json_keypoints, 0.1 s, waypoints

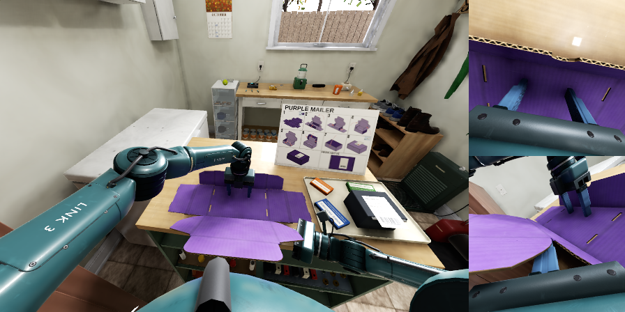R 344 -144 58, 52 84 -17, 79 -54 -29, 0. L 520 -65 15, -3 0 -100, -22 -98 0, 70. Base. Camera 113 -8 539, 78 -7 -62, -9 -100 0
{"right": {"points": [282.1, -244.4, 78.2, 336.5, -138.3, 61.3, 352.2, -149.2, 55.5]}, "left": {"points": [523.5, -65.2, 135.0, 509.7, -108.5, 15.2, 529.4, -20.8, 15.0]}, "base": [0.0, 0.0, 0.000]}

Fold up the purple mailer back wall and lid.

{"right": {"points": [273.8, -288.3, 83.9, 313.2, -186.1, 34.0, 329.5, -196.6, 29.3]}, "left": {"points": [522.3, -64.4, 127.0, 506.2, -108.5, 7.8, 526.2, -20.7, 6.6]}, "base": [0.1, -0.2, -0.001]}
